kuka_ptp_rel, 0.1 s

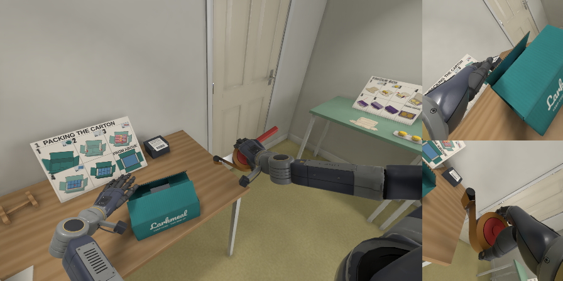R joints 72 91 -111 104 7 -34 72, 583 -348 256, 49 -25 -83, 87 23 44, 96, tips 17 -8 123, 21 108 122, 4 107 126, -12 103 122, -28 101 104. L joints -50 40 79 89 15 -63 -66, 607 127 152, 39 -17 -91, -83 36 -42, 28, tips 56 -104 74, 26 -140 101, 4 -153 102, -18 -145 98, -40 -123 85. Torso joints 659. Base. Head -20 36. Camera 117 -32 736, 76 -28 -58, -34 -94 0

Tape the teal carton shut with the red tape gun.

R: PTP_REL {A1 -0.31, A2 -0.70, A3 -0.19, A4 -0.70, A5 -2.92, A6 1.81, A7 -1.42}
R: GRIP(86.5)
L: GRIP(28.3)
